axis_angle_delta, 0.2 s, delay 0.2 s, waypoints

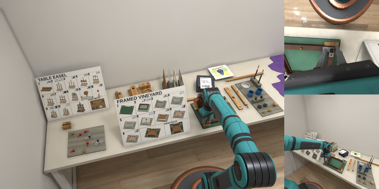R 383 -52 824, 0 0 -100, -31 95 0, 28. Base. Camera -475 451 2008, 70 -10 -70, -20 -98 -6

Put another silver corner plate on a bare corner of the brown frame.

position: 0.7 0.1 3.2; rotation: -0.46 0.42 0.78 0.4; gripper: 2.8
base: 0.0 0.0 0.0
